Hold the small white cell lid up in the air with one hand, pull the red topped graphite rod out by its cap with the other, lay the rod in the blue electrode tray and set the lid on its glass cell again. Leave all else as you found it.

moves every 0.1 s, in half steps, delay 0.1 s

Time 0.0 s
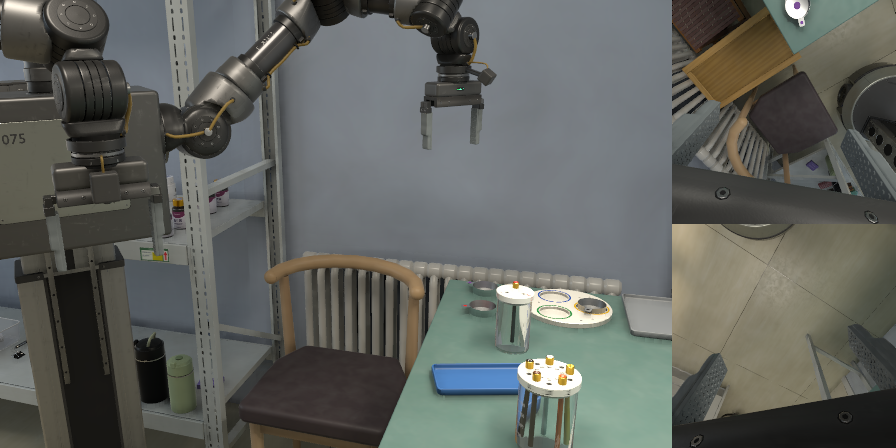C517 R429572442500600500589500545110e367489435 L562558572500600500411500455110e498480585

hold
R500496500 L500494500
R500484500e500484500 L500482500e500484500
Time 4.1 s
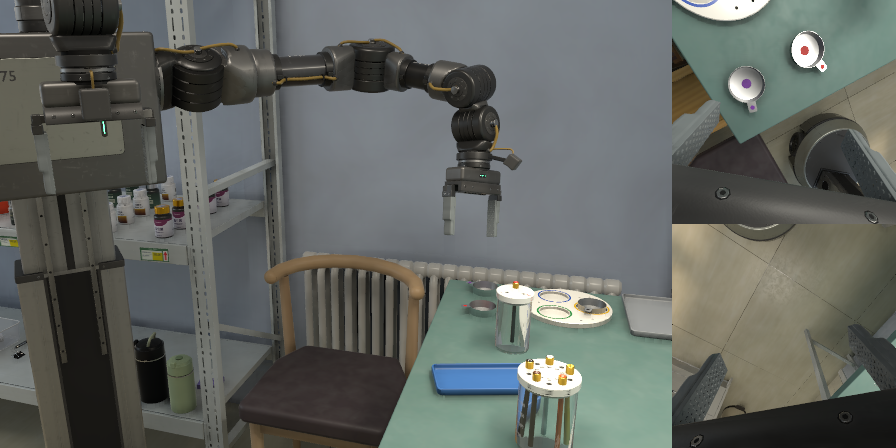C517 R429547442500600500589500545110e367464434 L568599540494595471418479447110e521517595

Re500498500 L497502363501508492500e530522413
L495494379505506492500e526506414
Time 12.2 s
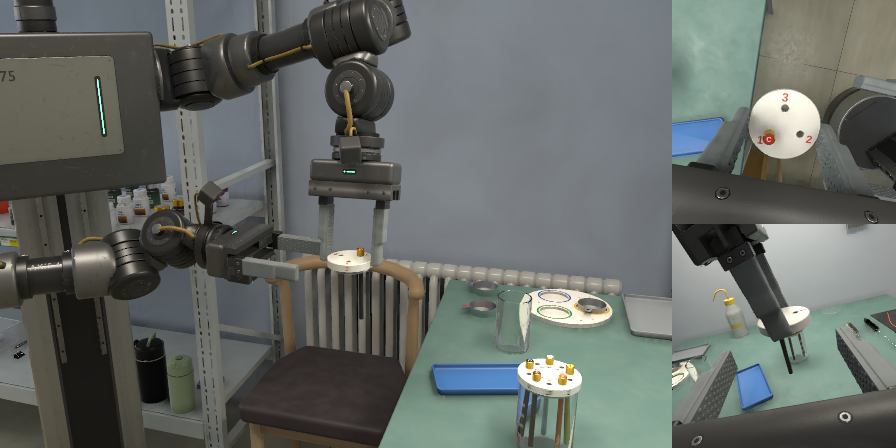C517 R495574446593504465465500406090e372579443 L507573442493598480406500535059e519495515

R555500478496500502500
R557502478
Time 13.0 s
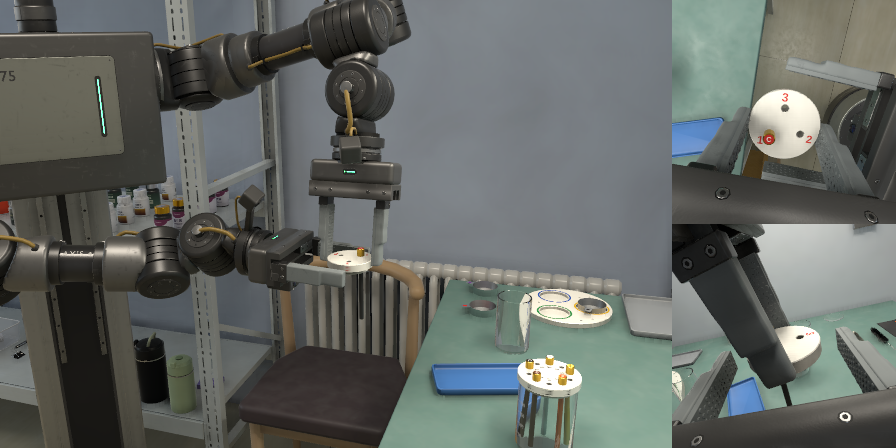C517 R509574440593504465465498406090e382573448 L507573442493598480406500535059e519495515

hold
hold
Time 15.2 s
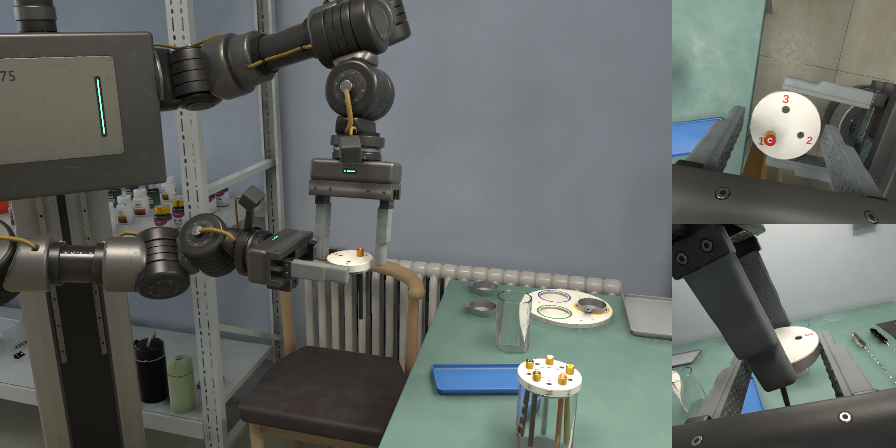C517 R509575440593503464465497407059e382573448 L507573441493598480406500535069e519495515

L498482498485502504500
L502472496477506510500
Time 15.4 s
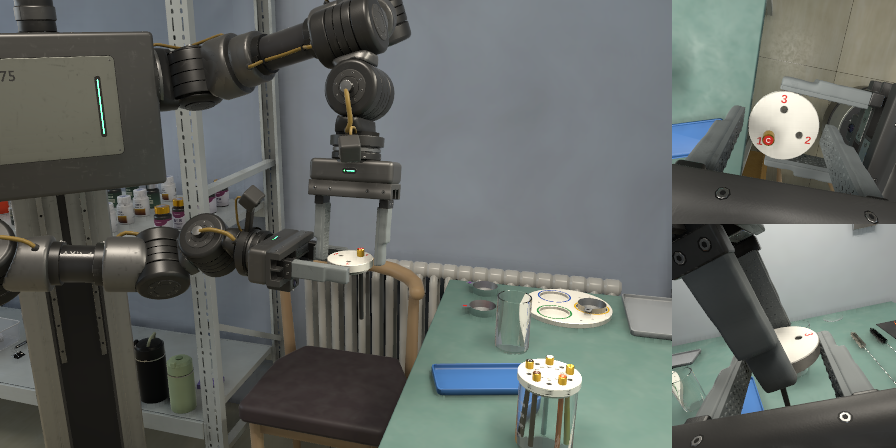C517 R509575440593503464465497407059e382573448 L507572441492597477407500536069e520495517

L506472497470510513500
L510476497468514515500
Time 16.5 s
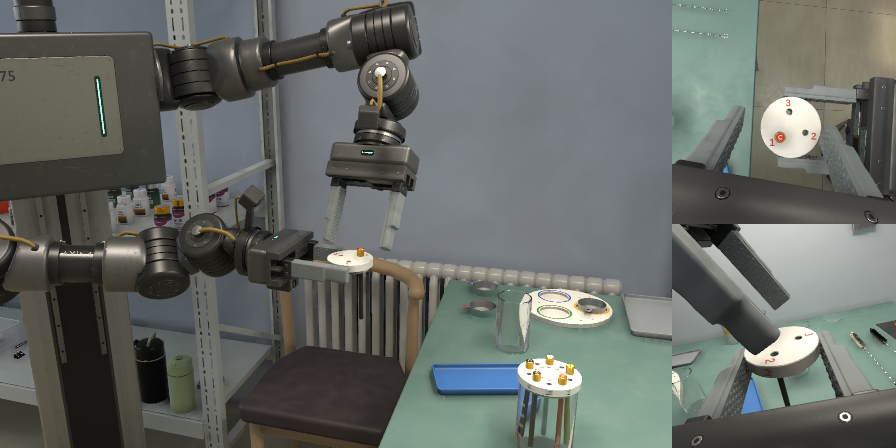C517 R509574440593503464464497407059e382573448 L509567440478587456411501546069e527501533

L498500500480510514460
L500500504472514519460
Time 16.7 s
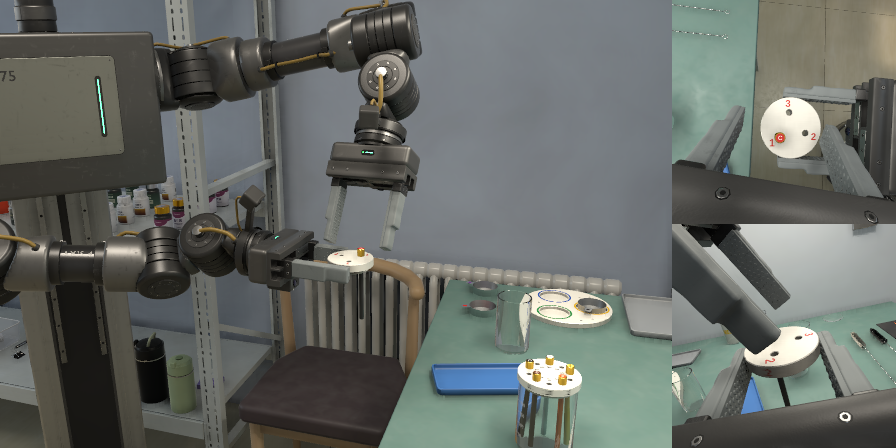C517 R509574440593503464465497407059e382573448 L509567440477586454412501547065e527502534

L503500506468514521470
L502502504465514522500
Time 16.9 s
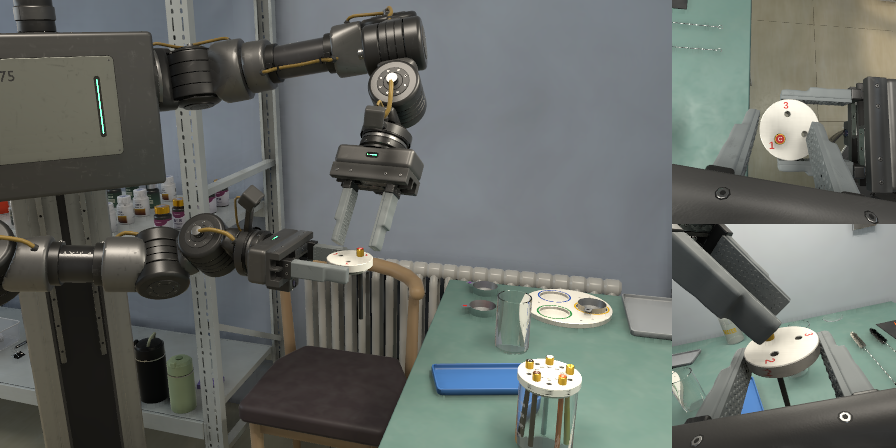C517 R509575440593503464465497407059e382573448 L509567440467578447414500552030e529508542

L500504502465514522500e509542549
L500504502467516525500
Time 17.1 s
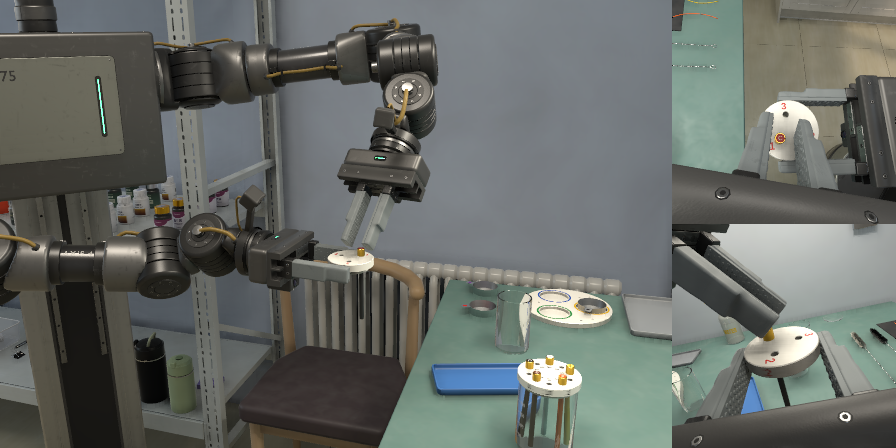C517 R509574440593503464465497407059e382573448 L509567441459569440417500556021e530513547

L500504504469516525500
L502508504471514523500
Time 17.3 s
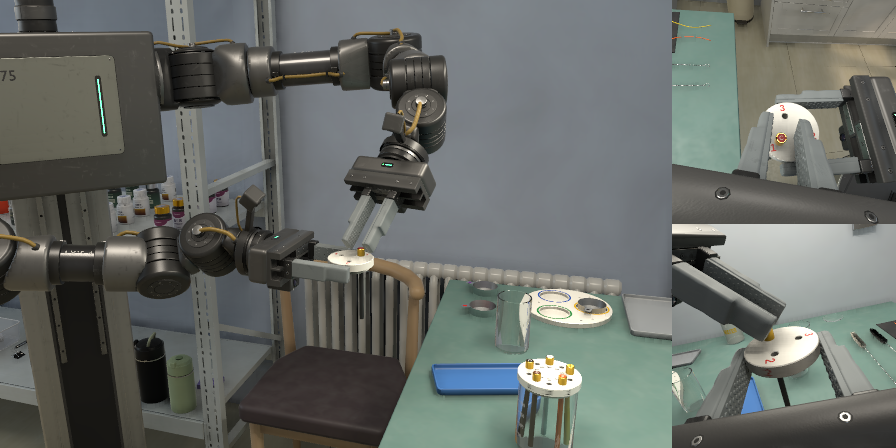C517 R509574440593503464464497407059e382573448 L509568441451559436420499560021e531516549

L500508502476510519500
L500506502485506512500
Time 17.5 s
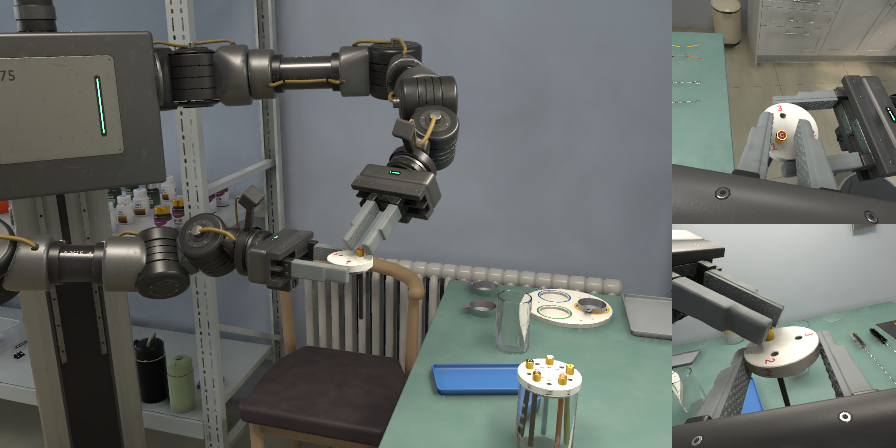C517 R509575440593503464464497407059e382573448 L509568441444549433423500564021e531520551

hold
hold
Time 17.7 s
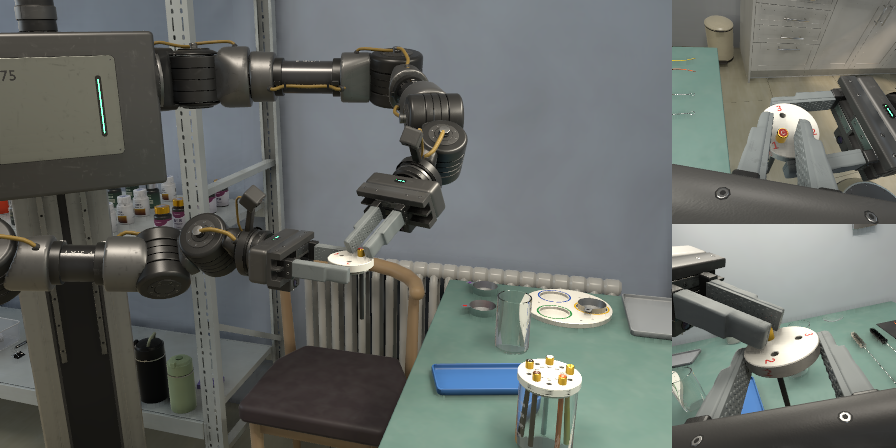C517 R509575440593504464464497407059e382573448 L509569441441544432424499565021e531522551

hold
hold
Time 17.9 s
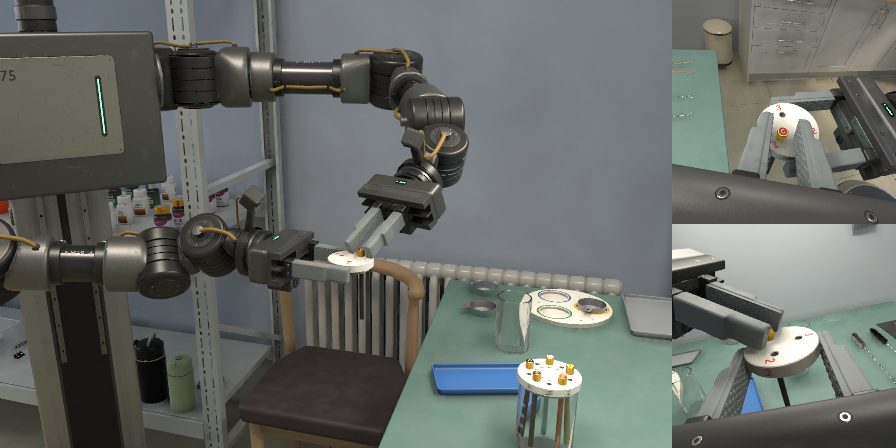C517 R509574440593503464464497407059e382573448 L509569441441543432424500565021e531522551

L500500500500500500479
hold
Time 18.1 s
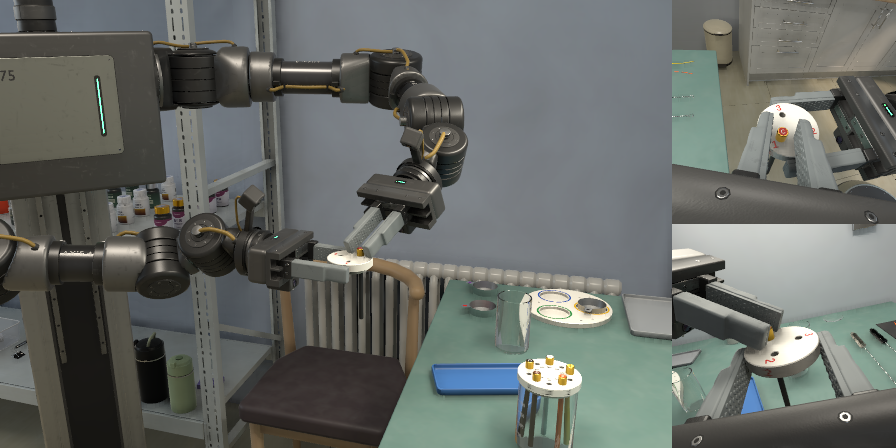C517 R509574440593503464464497407059e382573448 L509569441441543432424500565021e531522551

hold
hold
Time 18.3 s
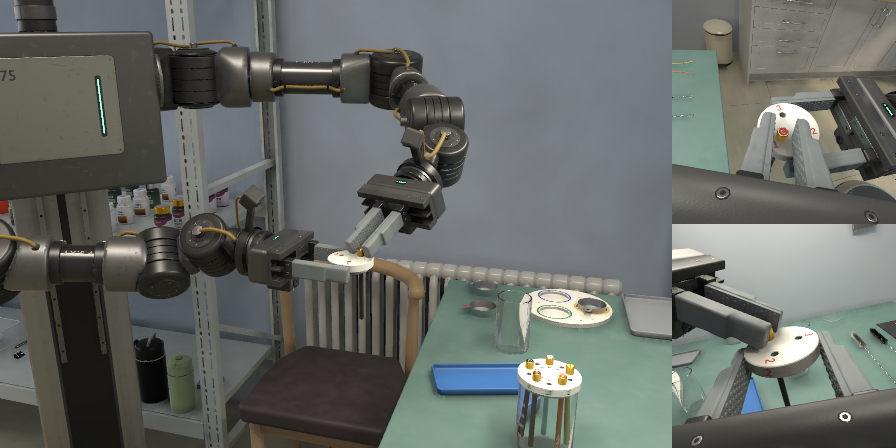C517 R509575440593503464465497407059e382573448 L509569441441543432424500565009e531522551

L498498500
L498488500
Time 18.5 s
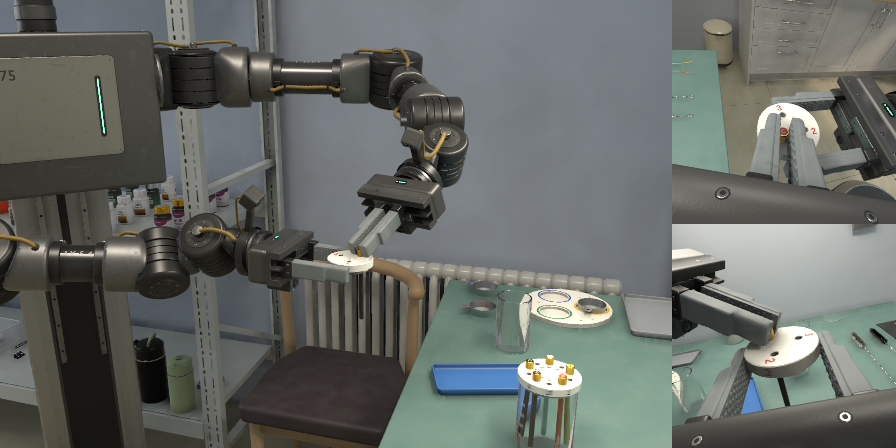C517 R509575440593503464465497407059e382573448 L509569441441543432424500565009e531522551

L500474500
L500450500
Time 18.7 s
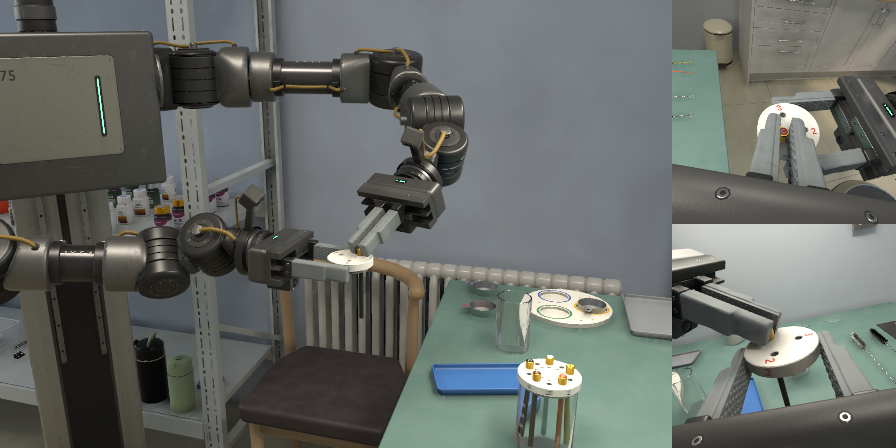C517 R509574440593503464464497407059e382573448 L509568441441544432424500565009e531521551

L500428500
L500412502
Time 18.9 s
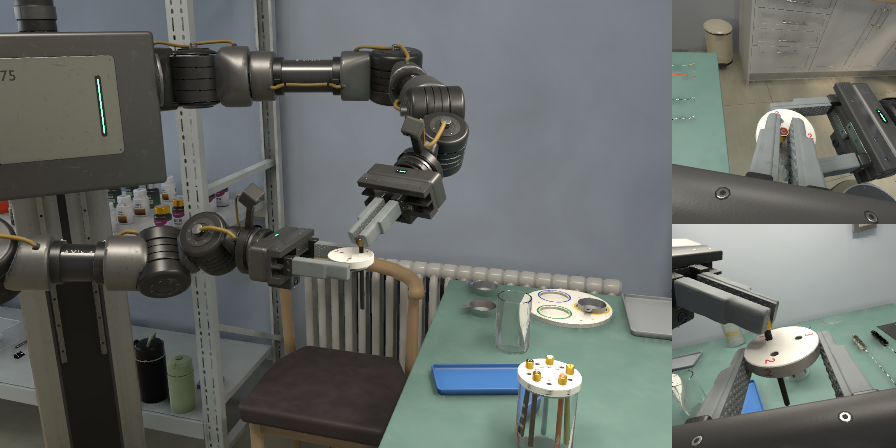C517 R509573440593502464464498407059e383573448 L509562441441544432424499565009e531519552

L500402502
L502406502
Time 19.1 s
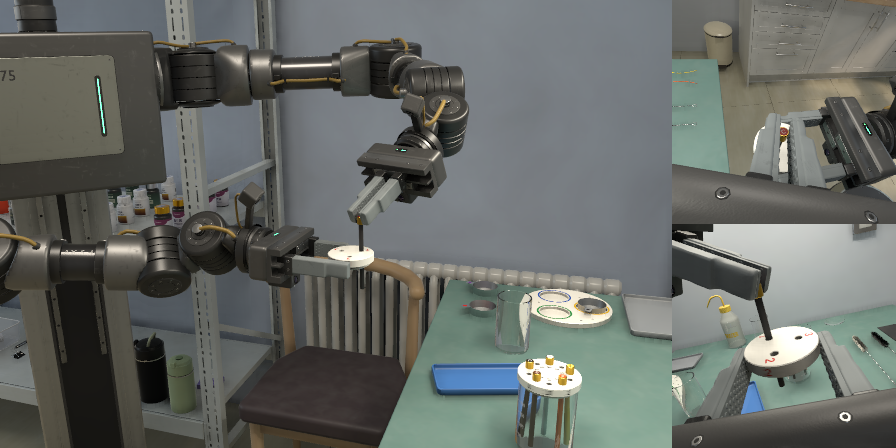C517 R509573441593502465465498407059e383573448 L509556442441544432424500565009e531517552

L504426504502502498500
L510462505509508493500e496460481
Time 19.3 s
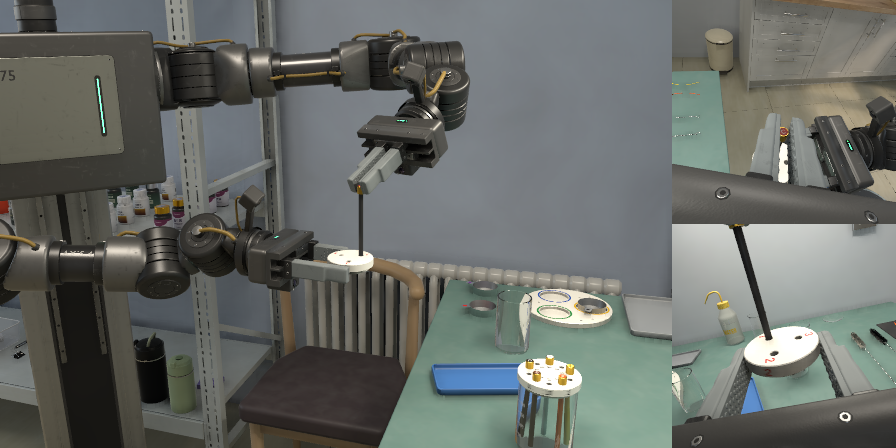C517 R509574440593503464464497407059e382573448 L510546442441543432424500565009e531514553

L519488508515516488500
L529512513520522482500
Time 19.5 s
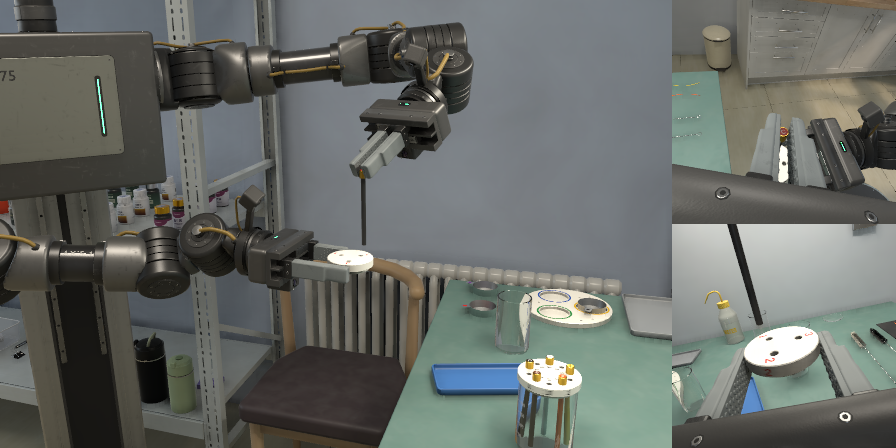C517 R509575441593503464465497407059e382573448 L511543443440549437427500569009e530509550

L534524516521526478500
L536542518521528474500
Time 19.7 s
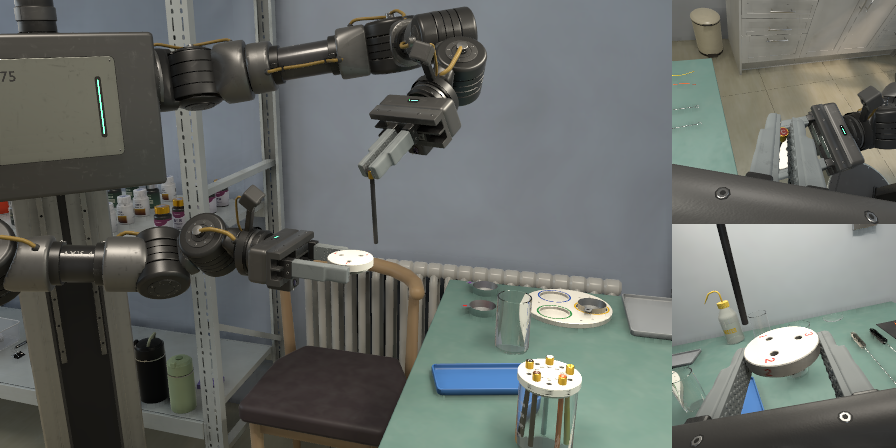C517 R509574440593503464464497407059e382573448 L514544444439554443432500573009e530506548

L538556518521528472500
L540570519521528472500
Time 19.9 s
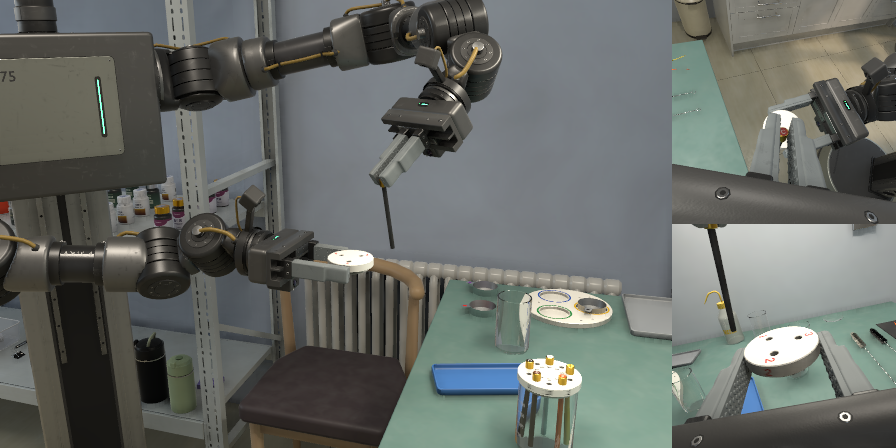C517 R509574440593503464464497407059e382573448 L518550446439565455441500580009e527498537

L540576519519528472500
L542584519517528470500
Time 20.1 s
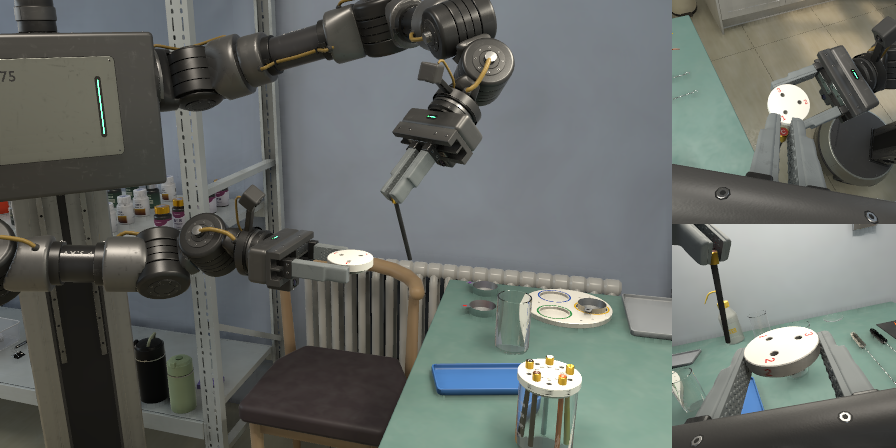C517 R509574440593503464464497407059e382573448 L521555447440571462446500584009e525497532

L544588519516528468500e469502414
L544588519516528468500e471518416
